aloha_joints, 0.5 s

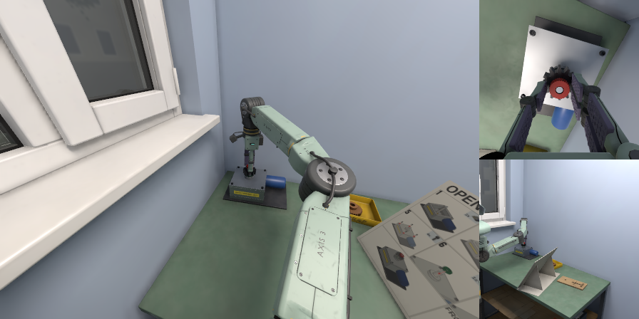R joints 17 106 -82 61 -80 104 -63, 831 165 150, 0 1 -100, 94 34 0, 38. Torso joints 604. Base. Camera 242 27 537, 82 26 -51, 30 -95 0
[0.292, 1.842, -1.439, 1.070, -1.389, 1.807, -1.101, 0.32, 0.604, 0.000, 0.000, 0.000]

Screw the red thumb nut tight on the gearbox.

[0.284, 1.817, -1.398, 1.059, -1.427, 1.837, -2.310, 0.32, 0.604, 0.000, 0.000, 0.000]
